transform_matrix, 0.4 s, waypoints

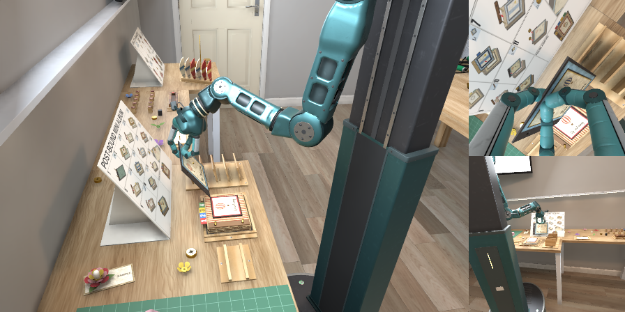R 369 -310 165, 24 -14 -96, -94 20 -27, 0, tips 0 -6 150, 6 4 134, -6 4 134. Base. Camera 607 582 709, -36 -78 -52, -91 42 1
matrix: -0.232 -0.942 0.244 0.369 -0.970 0.203 -0.136 -0.310 0.079 -0.268 -0.960 0.165; gripper: 0.000; thumb: 0.000 -0.006 0.150; index: 0.006 0.004 0.134; middle: -0.006 0.004 0.134
base: 0.000 0.000 0.000

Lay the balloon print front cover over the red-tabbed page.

matrix: -0.212 -0.977 -0.037 0.377 -0.976 0.214 -0.051 -0.252 0.058 0.026 -0.998 0.147; thumb: 0.000 0.014 0.136; index: -0.006 -0.002 0.124; middle: 0.004 -0.002 0.127
